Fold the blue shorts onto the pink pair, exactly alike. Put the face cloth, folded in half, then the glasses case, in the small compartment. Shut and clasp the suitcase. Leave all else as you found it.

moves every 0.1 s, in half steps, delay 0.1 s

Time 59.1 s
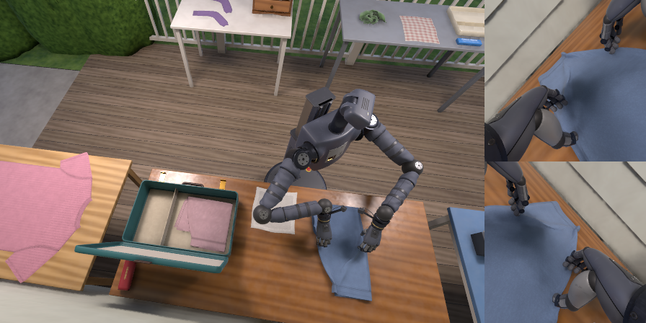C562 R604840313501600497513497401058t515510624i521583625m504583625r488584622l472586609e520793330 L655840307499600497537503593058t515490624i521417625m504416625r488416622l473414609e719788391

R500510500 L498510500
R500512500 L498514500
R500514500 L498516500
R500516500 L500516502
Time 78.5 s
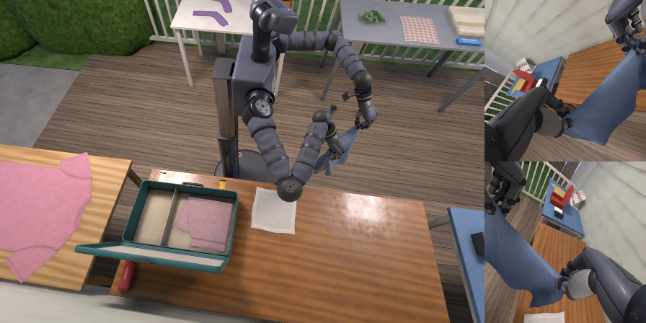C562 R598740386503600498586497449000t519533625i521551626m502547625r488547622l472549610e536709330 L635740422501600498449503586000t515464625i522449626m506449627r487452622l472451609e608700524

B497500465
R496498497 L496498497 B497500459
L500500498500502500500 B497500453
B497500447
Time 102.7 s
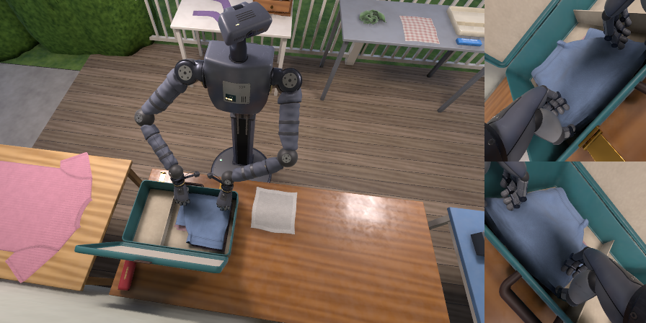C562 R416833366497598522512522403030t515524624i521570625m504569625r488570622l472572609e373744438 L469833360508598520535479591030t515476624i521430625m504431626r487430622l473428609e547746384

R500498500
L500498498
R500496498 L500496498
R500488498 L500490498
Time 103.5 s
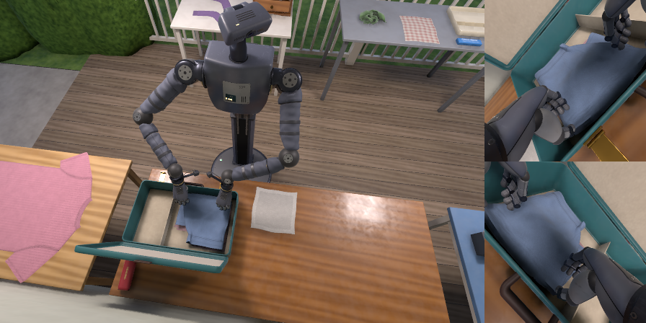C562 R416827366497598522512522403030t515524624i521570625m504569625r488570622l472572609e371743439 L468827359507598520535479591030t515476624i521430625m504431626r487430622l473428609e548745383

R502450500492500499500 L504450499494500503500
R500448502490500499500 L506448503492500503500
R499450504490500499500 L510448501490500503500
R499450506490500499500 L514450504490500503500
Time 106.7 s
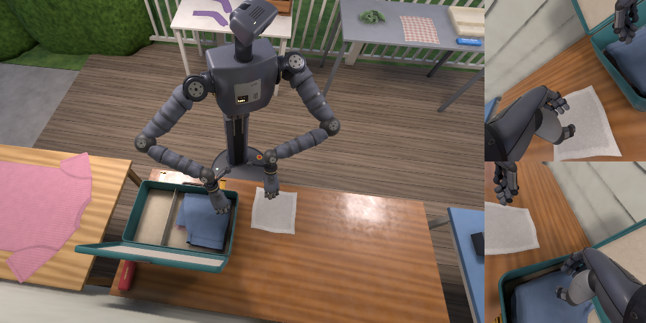C562 R471802345497600504554505416030t515524624i521570625m504570625r488570622l472572609e387732394 L527802364500600505492495600030t515476624i521430625m504431626r487430622l473428609e598734418

R520500505500504500500t500492500i500507500m500508500r500508500l500508500 L517500496500504500500t500508500i500492500m500492500r500492500l500492500
R539500509498508500500 L532502488498510500500
R561500512498510500500i500506500 L551504483498516502500l500494500
R576502516496514499500 L563508480496520501500
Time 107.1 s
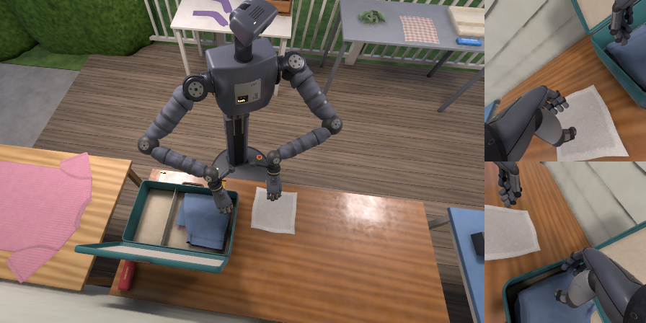C562 R476802346498600503551504414043t515518624i521576625m504576625r488577622l472579609e389735393 L531803362500600505497495600043t515482624i521423625m504424626r487423622l473421609e600733420

R586506520496516499500 L570512477496524501500
R586508520496516497500 L570516477496526501500e539470524
R578508517496518497500 L565518479496526501500
R571510516496518499500e574542492 L559522480496526501500
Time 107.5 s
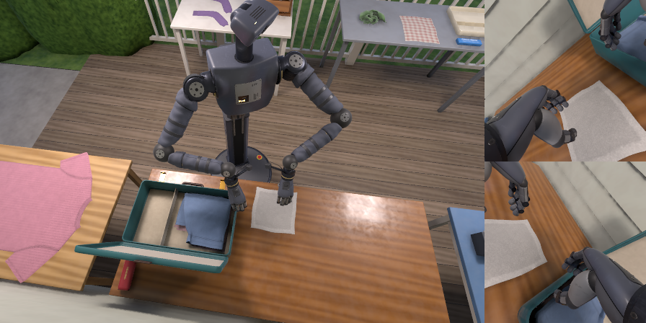C562 R494804350499600501540501408046t515517624i521577625m504577625r488578622l472580609e403747390 L546806357500600502516498599046t515484624i521422625m504423626r487422622l473420609e609728425

R565512515496518499500e569536495 L551526481496526499500
R557514514496518499500e564534501 L547526484496526499500
R547516512496518497500 L538528487496526501500
R537518511496516497500 L530530488496524501500
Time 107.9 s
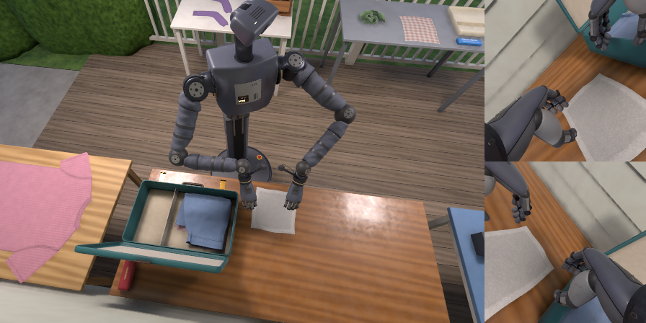C562 R508806353500600499527499404046t515517624i521577625m504577625r488578622l472580609e419755389 L557811353499600499535501594046t515484624i521422625m504423626r487422622l473420609e613723427

R527524510498510500500 L522532489496516501500
R519532509498506500500 L515534490
R517542506 L513542492500502500500
R515556508 L511548493
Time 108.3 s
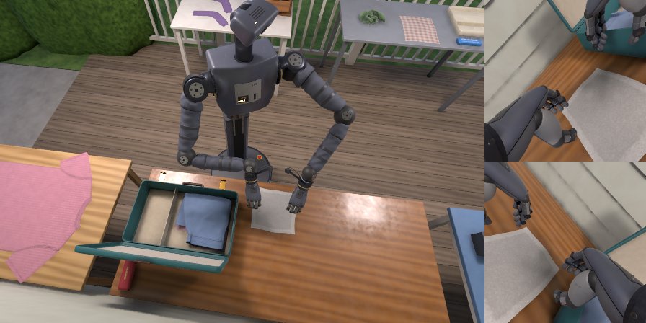C562 R513812355501600497520497402046t515517624i521577625m504577625r488578622l472580609e427760392 L561819351498600497544504590046t515484624i521422625m504423626r487422622l473420609e612722425

R513568508e520514515 L511556493
R511576506e522514515 L509558495
R510578503e522516517 L507558495
R506574503 L505554497
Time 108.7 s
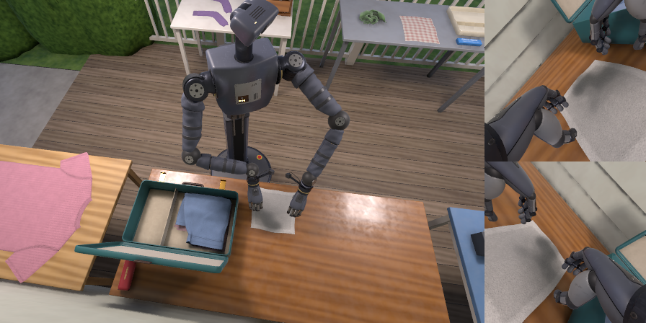C562 R516828356500600497520497402046t515517624i521577625m504577625r488578622l472580609e431764395 L564831350498600497544503590046t515484624i521422625m504423626r487422622l473420609e606728422

R502558500 L502544498
R502544502 L500532498
R500524502 L500518500
hold
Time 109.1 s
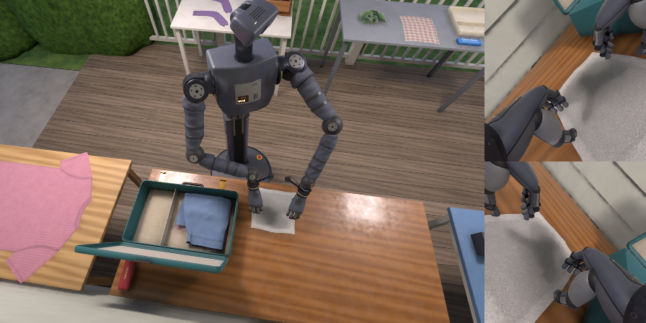C562 R517840356501600497520497402046t515517624i521577625m504577625r488578622l472580609e436767399 L564840349498600497544503590046t515484624i521422625m504423626r487422622l473420609e600733419

R500500500
hold
hold
R500502500 L500504500
R500506500 L500508500
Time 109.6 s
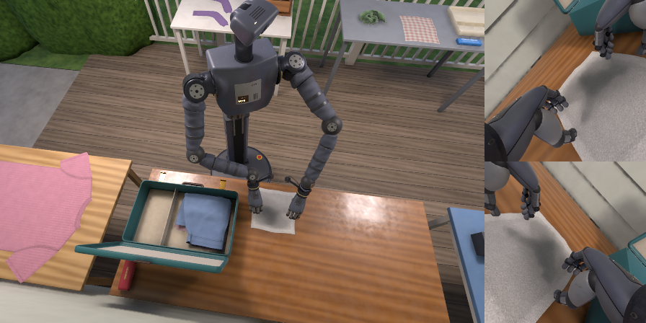C562 R517840356501600497520497402046t515517624i521577625m504577625r488578622l472580609e436767399 L564840349498600497544503590046t515484624i521422625m504423626r487422622l473420609e600733419

R500512500 L500510500
R502514500 L500514500
R502516500 L502518500
R502518500 L502518500
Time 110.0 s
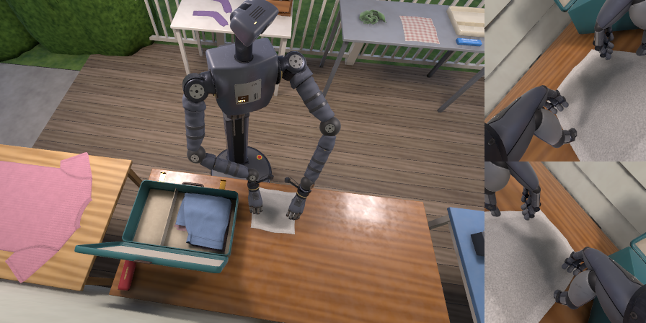C562 R517842356501600497520497402046t515517624i521577625m504577625r488578622l472580609e437768400 L564843349498600497544503590046t515484624i521422625m504423626r487422622l473420609e598735418

R502516502 L502514498
R502514502 L502514498
R500512500 L500512498
R500510500 L500508500
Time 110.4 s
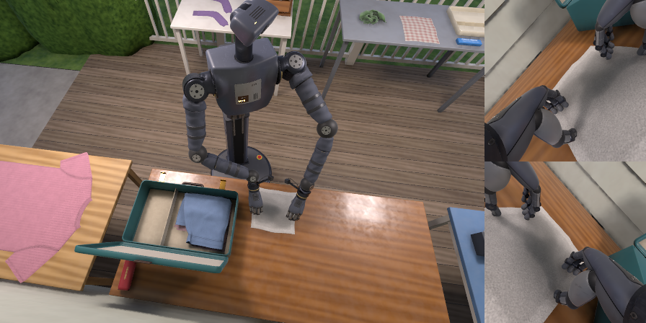C562 R518846356501600497520497402046t515517624i521577625m504577625r488578622l472580609e439768401 L565846349498600497544503590046t515484624i521422625m504423626r487422622l473420609e595736417

hold
L502506500
hold
Rt501499501
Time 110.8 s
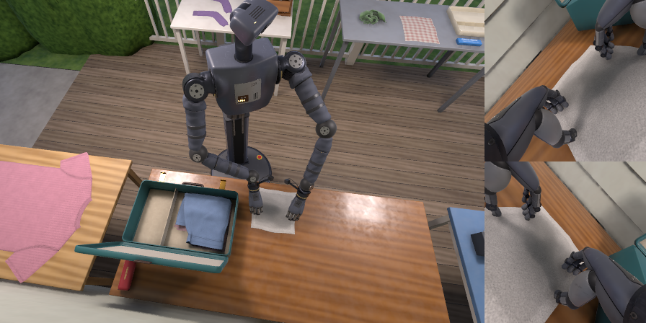C562 R518846357501600497520497402046t514517624i521577625m504577625r488578622l472580609e439768401 L565846349498600497544503590046t515484624i521422625m504423625r487422622l473420609e593736416

Rt501504500i500496500m500497500r500496500l500495500 Lt500495501i500504501m500504500r500505500l500505500
Rt501505500m500496500r500495500l500494500 Lt500495500i500504500m500505500
Rt501505500i500496500m500496500r500495500l500494500 Li500505500m500505500r500506499l500505500
Ri500496500m500496500r500495500l500494500 Lt500494500i500506500m500505500r500506499l500505500
Rt501504500i500496500m500496500r500495500l500495500 Lm500505500r500506500l500505500
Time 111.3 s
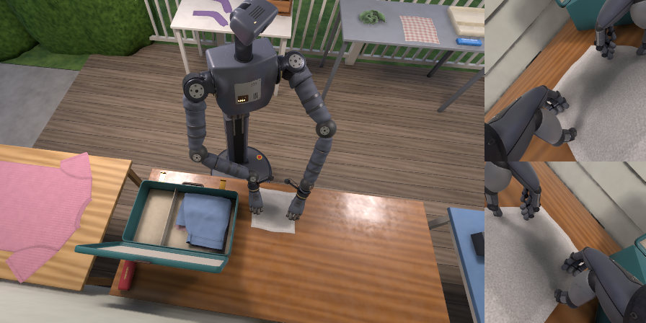C562 R518846357501600497520497402040t514518624i521573625m504574625r488573622l472574609e439768401 L565846349499600497544503590040t515482624i521426625m504427625r487427622l472425609e594736416

Rt501504500i500496500m500496500r500495500l500495500 Li500505500m500505500l500505500
Rt501500500i500496500m500496500r500495500l500495500 Lt500494500i500506500m500505500r500505500l500505500
Ri500496500m500496500r500495500l500495500 Lt500494500i500506500m500506500r500505500l500505500
Ri500496500m500496500r500495500l500495500 Lt501493500i500506500m500506500r500505500l500505500
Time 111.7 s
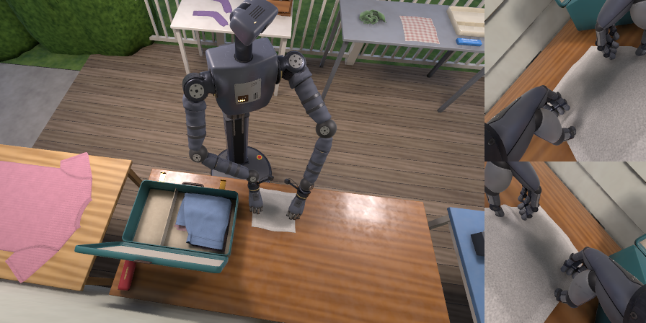C562 R518846357501600497520497402035t514519624i521569625m504570625r488567622l472568609e439768401 L565846349499600497544503590032t514479625i521432626m504432626r487433622l472431609e594736416

Ri500496500m500496500r500495500l500495500 Lt501493500i500507500m500506500r500505500l500505500
Ri500495500m500496500r500495500l500495500 Lt501493500i500507500m500506500r500505500l500505500
Ri500495500m500496500r500495500l500495500 Lt500493500i500507500m500506500r500505500l500505500
Ri500495500m500496500r500495500l501495500 Lt500492499i500508499m500506499r500505500l500505500
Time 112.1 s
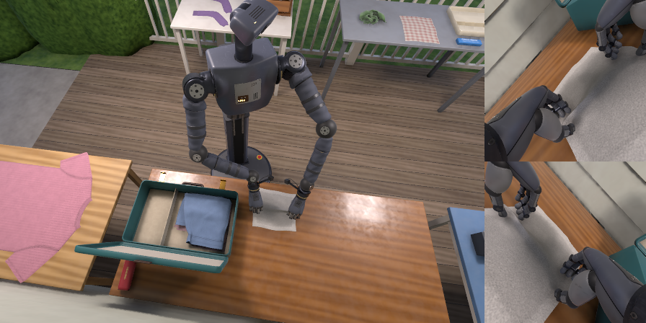C562 R518846357501600497520497402031t514519624i521564625m504565625r488561622l472562609e439768401 L565846349499600497544503590019t515473625i521439626m504439626r487440622l472438609e594736416

Ri500495500m500496500r500495500l501495500 Lt500492499i500508499m500506499r500506500l500505500
Ri500494500m500496500r500495500l500495500 Lt501492499i500507499m500506499r500506500l500505500
Ri500494500m500495500r500495500l500495500 Li500506499m500505500r500506500l500505500
Ri500494499m500495500r500495500l500495500 Li500506499m500505500r500506500l501505500
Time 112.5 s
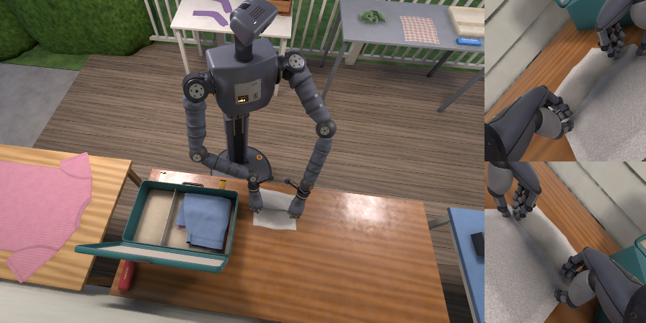C562 R518846357501600497520497402026t514519624i521559626m504560625r488555622l473555609e439768401 L565846349498600497544503590006t515467625i521446626m504445625r487446622l472444609e594736416

Ri500493499m500495500r500494500l500495500 Lt500498500i500506499m500506500r500505500l501505500
Rm500495500r500495500 Lt500498499m500506499l501504500
Ri500495500m500495500 Lt502482495i498509497m501505498l500503500
Ri500495499m500495500 Lt503468487i497515493m501508495
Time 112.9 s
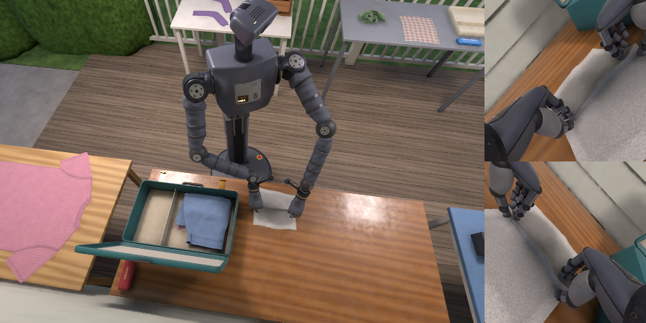C562 R518846357501600497520497402020t514519624i521552625m504555625r487548622l472550609e439768401 L564846348498600497544504590003t515468625i522449626m503449626r487453622l473450609e594736416

Rm500495500 Lt505459480i497521490m501510494
Rm500495500 Lm501510494
Rt502519497i499494498m500497498 Lt505462480m502511494
Rt503533492i498488495m501494496 Lt506462481
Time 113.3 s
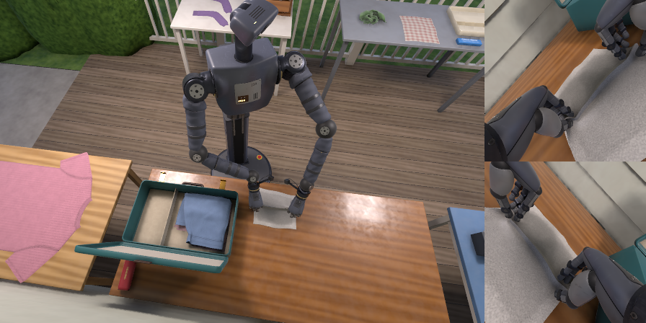C562 R518846356501600497520497402015t514519624i521548625m504549626r488547622l472549609e439768401 L564846349498600497544504590000t514463624i523450626m502450625r487453622l472451609e593737416

Rt505542485i497482491m501492495 Li496522489
Rt504535485i497482490m501491495
Rt504535485m500490496
Rt504535485m501489496 Li496522489
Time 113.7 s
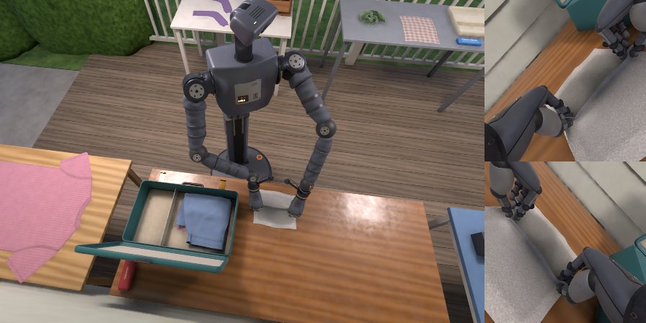C562 R518846357501600497520497402001t516530624i521545624m505547624r488547622l472549609e439768401 L564846349498600497544504590000t515463624i523450626m507450626r487453622l472451609e594737416

Rm501490495
Rt504536484
hold
Ri497481490
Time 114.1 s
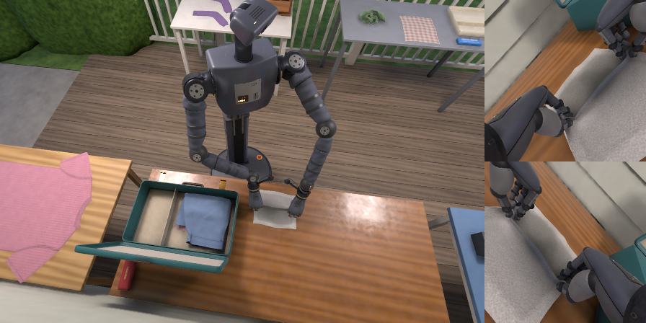C562 R518846357501600497520497402000t516532624i521547625m503545624r488547622l472549609e439768401 L564846349498600497544504590000t515463624i522449626m507450626r487453622l472451609e594737416

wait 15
R498492498 L502494500
R498478498e489492488 L502480502
R498462498 L504462501
R500450500 L502448500
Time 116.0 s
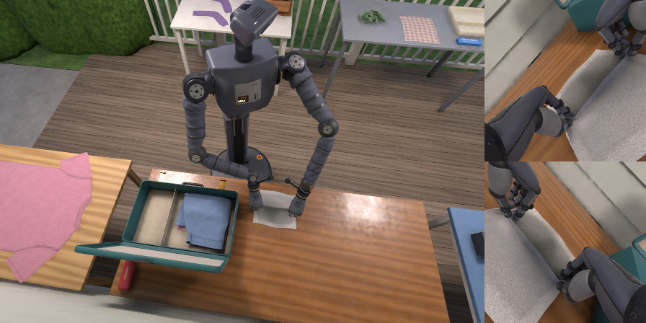C562 R518843356501600497520497402000t516533624i521547625m503545624r488547622l472549609e438768400 L565843349498600497544503590000t515463624i522449626m507450626r487453622l472451609e596735417

R500440502 L500440502
R498436502 L500436502
R498436500 L500436500
R498436498e487484480 L500436498
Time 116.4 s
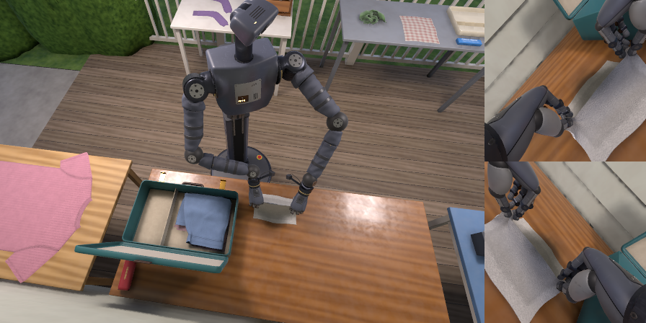C562 R518830357501600497520497402000t516533624i521547625m503545624r488547622l472549609e434766397 L565830349499600497544504590000t515463624i522449626m507450626r487453622l472451609e604729421

R500436500e489482478 L500436500
R500436500 L502436502
R500438502 L500436502
R500436500 L500436502
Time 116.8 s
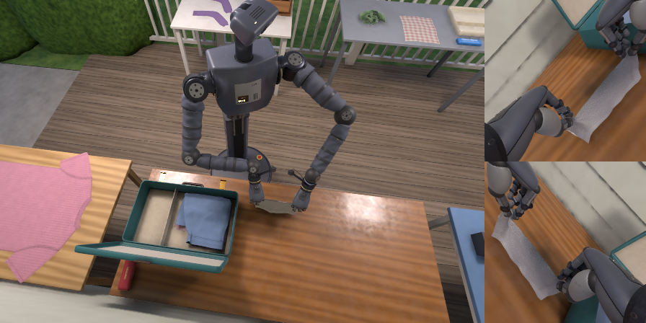C562 R518816357501600497520497402000t516533624i521547625m503545624r488547622l472549609e432763394 L565816349499600497544503590000t515463624i522449626m507450626r487453622l472451609e611719423

R498436500 L502436500
R498436500e499484480 L500436500
R500436500e501482478 L500436500e510444499
R500436500 L500434500
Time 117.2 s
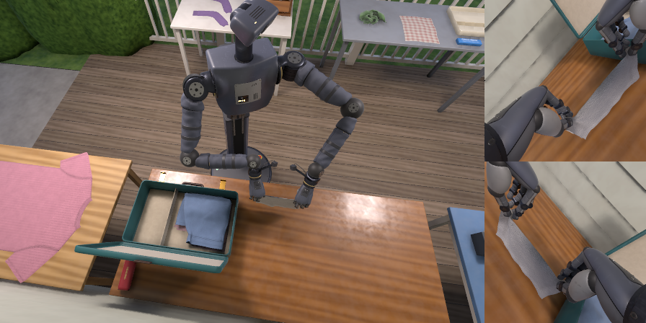C562 R518802356501600497520497402000t516533624i521547625m503545624r488547622l472549609e431760390 L565802349498600497544504590000t515463624i522449626m507450626r487453622l472451609e615709424

R500436500 L500436500
R498436500 L500438502
R500440500e504492488 L502440500e511464512
R500448500e509484481 L502446500e512478516
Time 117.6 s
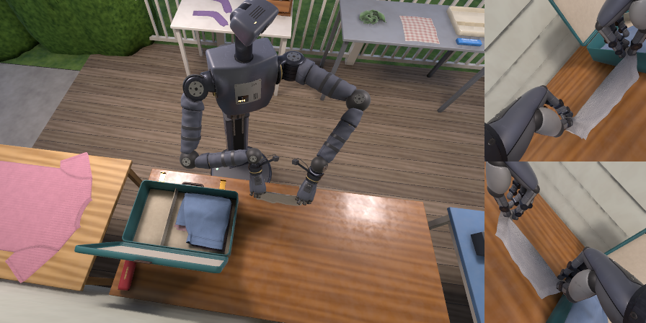C562 R517788356501600497520497402000t516533624i521547625m503545624r488547622l472549609e432757387 L565788349499600497544503590000t515463624i522449626m507450626r487453622l472451609e617698425

R500458502 L500458500
R500468500 L500470500
R500484500 L500484500
L500494500
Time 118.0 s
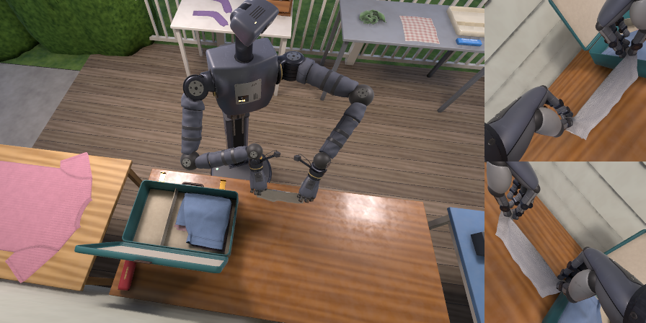C562 R518780357501600497520497402000t516533624i521547625m503545624r488547622l472549609e434754383 L565780349498600497544503590000t515463624i522449626m507450626r487453622l472451609e619694428

hold
hold
hold
hold
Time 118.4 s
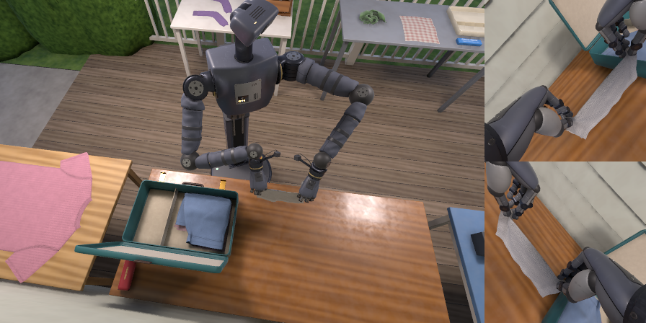C562 R518780357501600497520497402000t516533624i521547625m503545624r488547622l472549609e434754383 L565780349498600497544503590000t515463624i522449626m507450626r487453622l472451609e619693428

hold
hold
hold
hold
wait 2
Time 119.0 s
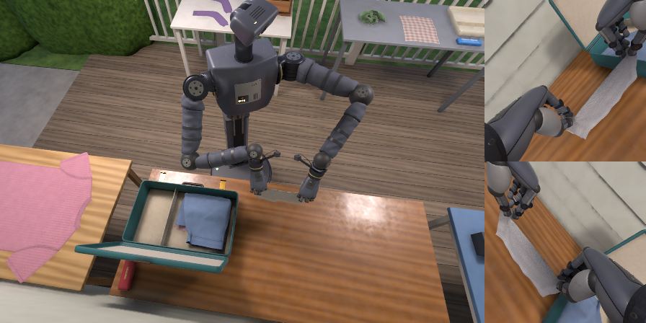C562 R518780357501600497520497402000t516533624i521547625m503545624r488547622l472549609e434754383 L565780349498600497544503590000t515463624i522449626m507450626r487453622l472451609e619694428

hold
hold
hold
hold
hold
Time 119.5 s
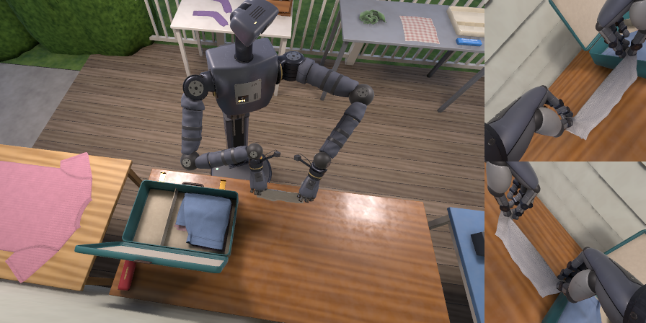C562 R518780357501600497520497402000t516533624i521547625m503545624r488547622l472549609e434754383 L565780349498600497544503590000t515463624i522449626m507450626r487453622l472451609e619694428

B501500496
B502500489
B504500480
B505500473
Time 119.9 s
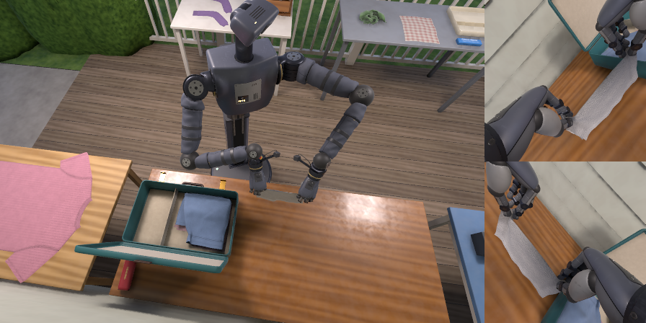C562 R516780356501600497519497402000t516533624i521547625m503545624r488547622l472549609e433754384 L564780348498600497545503589000t515463624i522449626m507450626r487453622l472451609e618694426

R496500497 L496500497 B507500466
L496500497 B508500459
R496500499 B510500452
Rt504535484 B511499446
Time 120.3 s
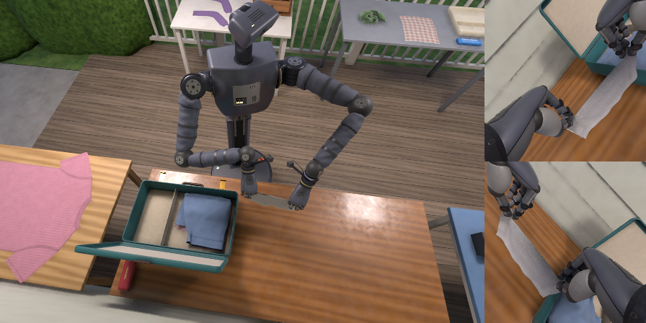C562 R505780351500600497509497400000t516533624i521547625m503545624r488547622l472549609e425754387 L551780338498600497554503584000t515463624i522449626m507450626r487453622l472451609e613694411

B512499441
B513499436
L498500500 B514499432
B515499427
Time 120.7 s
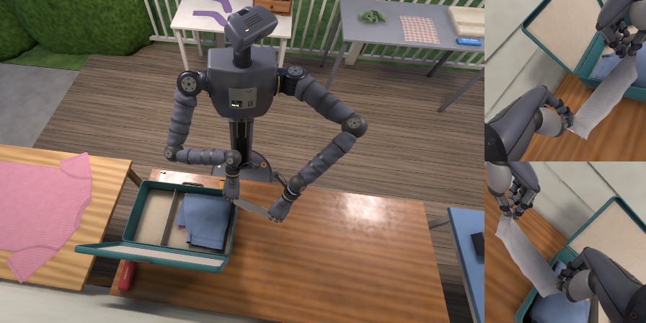C562 R484780346500600497491497400000t516533624i521548625m503545624r488547622l472549609e411754396 L527780325498600498568503574000t515463624i522449626m507450626r487453622l472451609e601694385

B516499424
B516499421
B516499419
R498498502 L498498502 B517499417
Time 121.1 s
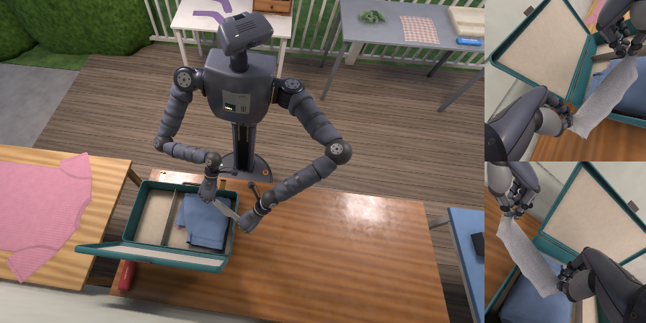C562 R456780345499600497469497405000t515534624i521548625m503546624r487547622l472549609e396754410 L493780314497600498583503556000t515463625i522449626m507450626r487453622l472451609e579694356

R497498504 B517498416
B517498415
B517498417
B517498420
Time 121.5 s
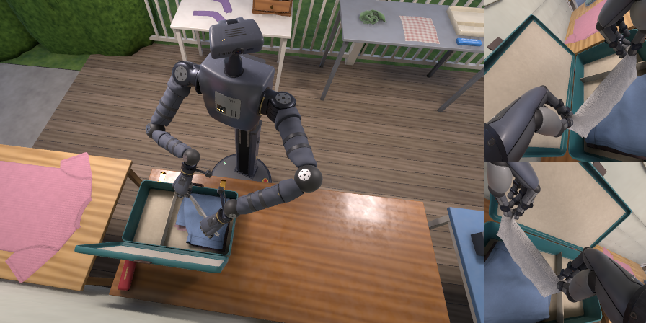C562 R425780351498600497446497416000t515534624i521548625m503546625r487547622l472549609e384754429 L454780312497600499594503533000t515463625i522449626m508450626r487453622l472451609e547694331

B516499421
L502500500 B515499423
B515499426
B515499430
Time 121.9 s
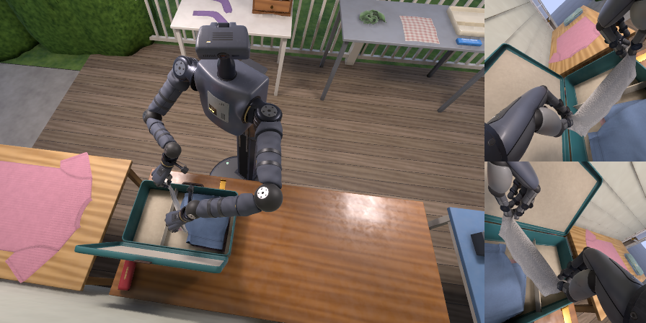C562 R399780364498600498428497431000t515534624i521548625m503546625r487547622l472549609e377754449 L417780319497600500599503510000t516463625i522449626m508450626r487453622l472451609e512694315

R500500500 B514499435
B512499439
B511499445
L504498501 B510499451
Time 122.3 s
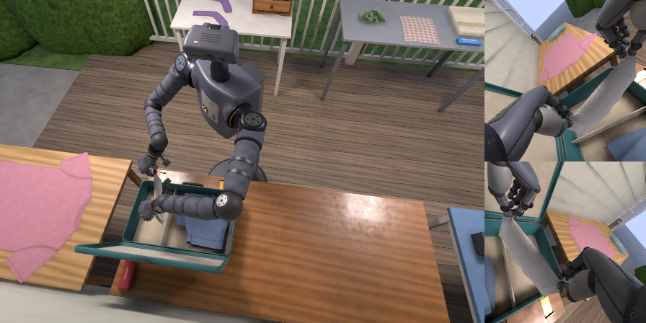C562 R379780379498600498415497447000t515534624i521548625m503546625r487547622l472549609e375754467 L388780332497600500599503490000t516463625i522449626m508450626r487453622l472451609e481694309

B508499458
B507499464
L502498498 B506499471
R502500498 B504499479
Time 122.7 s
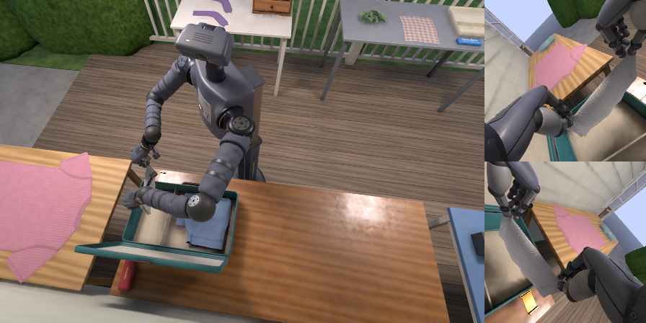C562 R368780391497600498409497459000t515534624i521548625m502546625r487547622l472549609e376754479 L371780343497600501597503477000t516463625i522449626m508450626r487453622l472451609e460694308

L502500498 B502499487
R504498499 L505500497 B501499494
hold
hold
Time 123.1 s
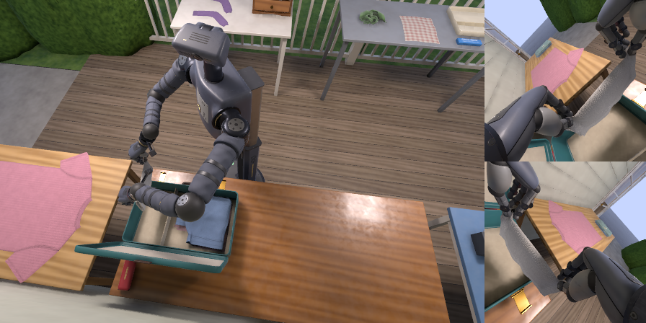C562 R365780395497600499407497463000t515534624i521548625m502546625r487547622l472549609e377754482 L366780347497600501596503472000t516463625i522448626m508450626r487453622l472451609e453694308

hold
hold
B500500500
hold
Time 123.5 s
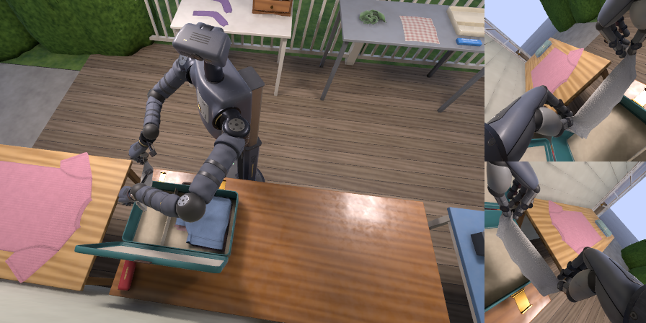C562 R366780395497600499407497463000t515534624i521548625m502546625r487547622l472549609e377754482 L366780347497600501596503472000t516463625i522448626m508450626r487453622l472451609e453694308

hold
hold
hold
hold
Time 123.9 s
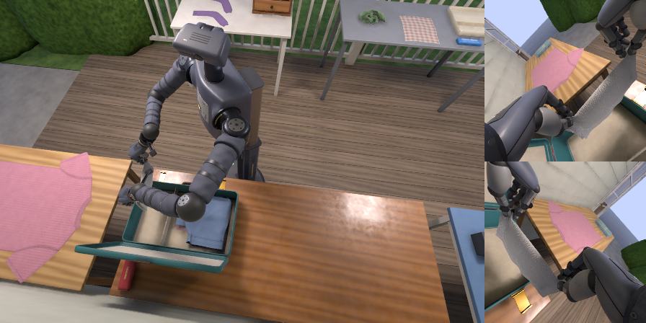C562 R366780395497600499407497463000t515534624i521548625m502546625r487547622l472549609e377754482 L366780347497600501596503472000t516463625i522448626m508450626r487453622l472451609e453694308

hold
hold
hold
hold
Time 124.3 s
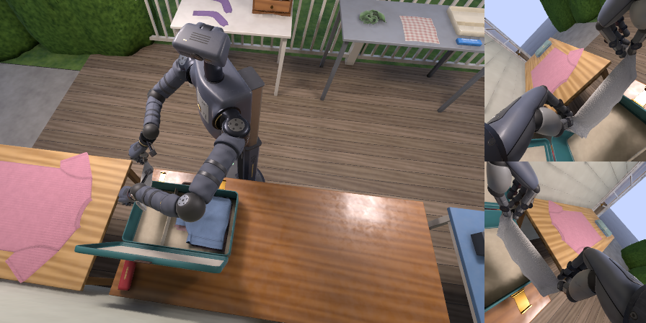C562 R365780395497600499407497463000t515534624i521548625m502546625r487547622l472549609e377754482 L366780347497600501596503472000t516463625i522448626m508450626r487453622l472451609e453694308

hold
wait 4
R507500493502500502500 L505500493
R512500484 L508502485
R520502474503500505500 L513502478
